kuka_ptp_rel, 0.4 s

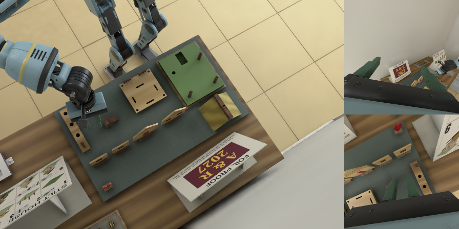R joints 57 95 -55 121 67 -63 61, 390 -500 123, 31 -14 -94, -43 -90 0, 24. L joints 111 47 -60 128 59 -49 -142, 461 44 522, 65 -75 -15, -76 -62 -19, 110. Torso joints 471. Base. Camera 725 -606 1310, -15 25 -96, 70 71 8

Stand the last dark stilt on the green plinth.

R: PTP_REL {A1 -1.89, A2 2.68, A3 -2.03, A4 -6.13, A5 2.57, A6 6.01, A7 -3.10}
R: GRIP(35.6)
